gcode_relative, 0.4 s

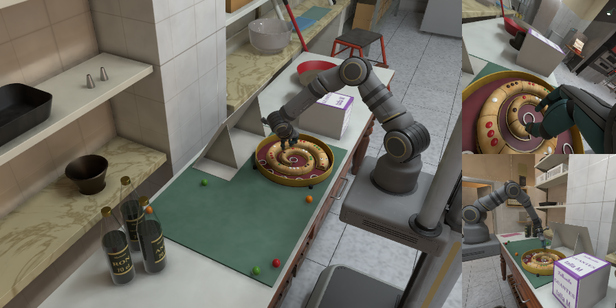R 477 -115 99, 19 -10 -98, -47 -88 0, 14, tips 12 21 104, 13 58 105, 6 37 62. Base. Camera 39 1113 1045, 39 -69 -61, -87 -49 0

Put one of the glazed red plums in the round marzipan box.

G91 G1 X0.0 Y0.0 Z0.0 A0.0 B0.0 C0.0 S51.4
M100 (thumb) 0.0 -22.7 0.3
M100 (index) 2.5 22.7 0.4
M100 (middle) -2.1 21.4 34.5
